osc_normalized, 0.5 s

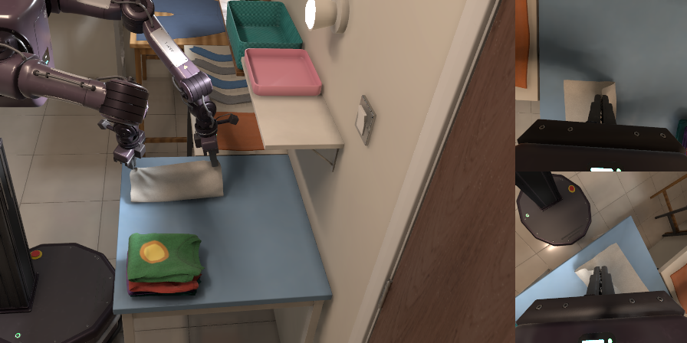R 338 -13 119, 0 30 -95, 47 84 26, 2. L 597 -11 120, 21 -1 -98, -1 -100 1, 2. Base. Camera 440 -1365 1203, 17 76 -63, 99 -14 9

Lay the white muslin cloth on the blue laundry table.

[0.010, 0.243, -0.119, 0.040, -0.023, 0.079, 0.95, 0.016, 0.239, -0.118, 0.109, 0.011, 0.002, 0.95, 0.000, 0.000, 0.000]
